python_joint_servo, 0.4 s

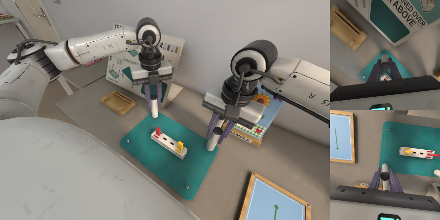R joints 88 3 -84 85 -92 96 -96, 423 56 81, 0 0 -100, 4 100 0, 27. L joints 76 63 -68 110 -93 101 98, 425 317 80, 0 0 -100, 80 -60 0, 27. Torso joints 375. Base. Camera 134 47 460, 55 41 -73, 59 -81 0
right.servo_j([1.541, 0.047, -1.459, 1.475, -1.609, 1.679, -1.682])
right.gripper.move(0.027)
left.servo_j([1.319, 1.107, -1.187, 1.914, -1.623, 1.758, 1.703])
left.gripper.move(0.027)
torso.move(0.375)
base.move(0.000, 0.000, 0.000)

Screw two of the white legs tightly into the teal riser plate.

right.servo_j([1.534, 0.044, -1.455, 1.468, -1.616, 1.681, -0.851])
right.gripper.move(0.022)
left.servo_j([1.317, 1.102, -1.192, 1.912, -1.629, 1.754, 0.868])
left.gripper.move(0.022)
